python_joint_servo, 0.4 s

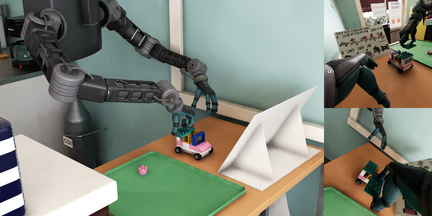R joints 61 39 -85 90 85 -43 -28, 529 -76 114, 0 0 -100, 32 95 0, 30, tips 16 17 108, 16 78 109, 6 45 63, -11 43 56. L joints 14 49 -32 98 82 -41 -12, 509 201 108, -8 -44 -90, -86 48 -16, 96, tips 15 12 123, 21 -106 124, 4 -106 126, -12 -106 122. Torso joints 472. Base. Camera 1085 -1497 776, -39 86 -34, 92 40 -3
right.servo_j([1.072, 0.688, -1.480, 1.572, 1.476, -0.750, -0.487])
right.gripper.move(0.030)
right.move_thumb(0.016, 0.017, 0.108)
right.move_index(0.016, 0.078, 0.109)
right.move_middle(0.006, 0.045, 0.063)
right.move_ring(-0.011, 0.043, 0.056)
left.servo_j([0.247, 0.860, -0.563, 1.708, 1.437, -0.721, -0.215])
left.gripper.move(0.096)
left.move_thumb(0.015, 0.012, 0.123)
left.move_index(0.021, -0.106, 0.124)
left.move_middle(0.004, -0.106, 0.126)
left.move_ring(-0.012, -0.106, 0.122)
torso.move(0.472)
base.move(0.000, 0.000, 0.000)

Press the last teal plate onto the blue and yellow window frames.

right.servo_j([1.116, 0.467, -1.493, 1.342, 1.509, -0.765, -0.513])
right.gripper.move(0.015)
right.move_thumb(0.016, 0.021, 0.107)
right.move_index(0.016, 0.073, 0.108)
left.servo_j([0.246, 0.861, -0.562, 1.710, 1.436, -0.721, -0.213])
left.move_ring(-0.013, -0.107, 0.122)
